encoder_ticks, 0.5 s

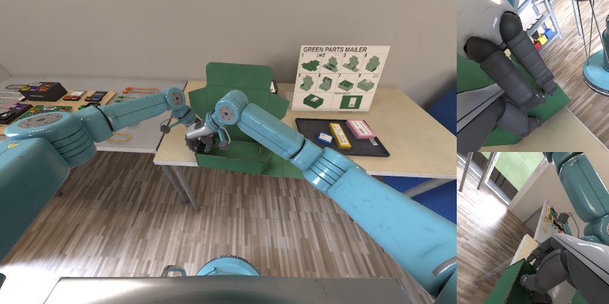R joints 66 4 -59 82 58 -70 -17, 505 100 896, 8 2 -100, 21 98 4, 27, tips 15 27 124, 22 71 127, 4 66 123. L joints 85 23 -90 61 108 -64 -65, 564 106 836, 2 14 -99, 9 99 14, 3, tips 15 -37 123, 20 -55 123, 5 -57 123. Torso joints 270. Base. Head 0 52. Camera 156 1 1319, 62 0 -78, 0 -100 0
2795,2093,1379,2983,2705,1250,1854,27,15,27,124,22,71,127,4,66,123,3019,2307,1019,2743,3276,1320,1309,3,15,-37,123,20,-55,123,5,-57,123,270,0,0,2048,2049,2638

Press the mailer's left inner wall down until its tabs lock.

2784,2096,1370,2970,2699,1251,1848,26,15,27,124,21,67,125,4,67,127,3012,2299,1020,2724,3280,1317,1298,0,17,-49,119,20,-48,120,4,-55,122,270,0,0,2048,2049,2638
